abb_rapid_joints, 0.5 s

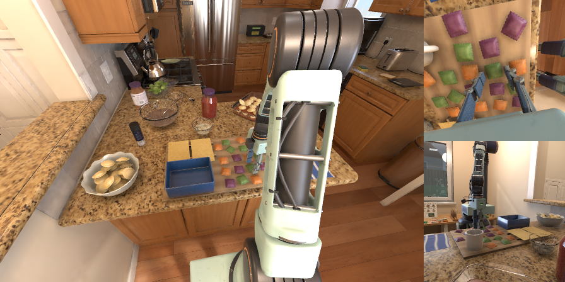R joints 11 27 -10 115 8 39 57, 439 -142 957, 0 1 -100, -99 -11 0, 54. Torso joints 412. Base. Camera 1 122 1553, 72 -12 -68, -16 -99 0
MoveAbsJ [11.0,27.1,-10.0,115.3,8.0,38.6,57.5], vmax, fine, tool0;
g_MoveTo 53.8;
Set_torso [412.0];
Set_base [0.0,0.0,0.0];

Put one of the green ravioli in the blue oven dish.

MoveAbsJ [11.2,28.2,-9.8,115.5,8.3,37.3,57.2], vmax, fine, tool0;
Set_base [0.0,-0.2,0.0];
